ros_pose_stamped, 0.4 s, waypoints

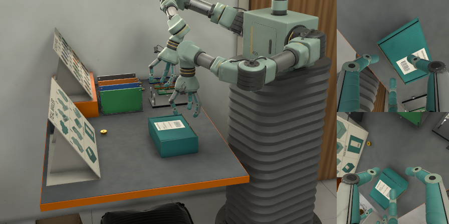R 476 -230 204, 41 -3 -91, -88 23 -41, 64, tips 0 -40 147, 35 20 146, -35 20 147. L 497 27 161, 3 -1 -100, 97 -25 3, 72, tips 0 44 147, 38 -22 147, -38 -22 147. Base. Camera 1343 1442 887, -43 -80 -40, -87 49 -3
right_pose: {position: {x: 0.4756, y: -0.2299, z: 0.2045}, orientation: {x: -0.603, y: 0.770, z: -0.142, w: 0.155}}
right_gripper: {position: 0.0641}
right_thumb: {thumb_x: 0.0000, thumb_y: -0.0400, thumb_z: 0.1466}
right_index: {index_x: 0.0347, index_y: 0.0200, index_z: 0.1465}
right_middle: {middle_x: -0.0347, middle_y: 0.0202, middle_z: 0.1467}
left_pose: {position: {x: 0.4969, y: 0.0274, z: 0.1614}, orientation: {x: 0.791, y: 0.611, z: 0.012, w: 0.012}}
left_gripper: {position: 0.0719}
left_thumb: {thumb_x: 0.0000, thumb_y: 0.0441, thumb_z: 0.1467}
left_index: {index_x: 0.0380, index_y: -0.0219, index_z: 0.1467}
left_middle: {middle_x: -0.0379, middle_y: -0.0220, middle_z: 0.1466}
base: {forward: 0.0000, left: 0.0000, turn_left: 0.000}

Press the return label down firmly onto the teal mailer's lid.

right_pose: {position: {x: 0.4762, y: -0.2297, z: 0.2042}, orientation: {x: -0.603, y: 0.770, z: -0.141, w: 0.155}}
right_gripper: {position: 0.0643}
right_thumb: {thumb_x: 0.0000, thumb_y: -0.0405, thumb_z: 0.1465}
right_index: {index_x: 0.0349, index_y: 0.0200, index_z: 0.1464}
right_middle: {middle_x: -0.0347, middle_y: 0.0203, middle_z: 0.1466}
left_pose: {position: {x: 0.5359, y: 0.1451, z: 0.1964}, orientation: {x: 0.791, y: 0.611, z: 0.011, w: 0.011}}
left_gripper: {position: 0.0727}
left_thumb: {thumb_x: 0.0000, thumb_y: 0.0448, thumb_z: 0.1467}
left_index: {index_x: 0.0383, index_y: -0.0216, index_z: 0.1472}
left_middle: {middle_x: -0.0386, middle_y: -0.0224, middle_z: 0.1472}
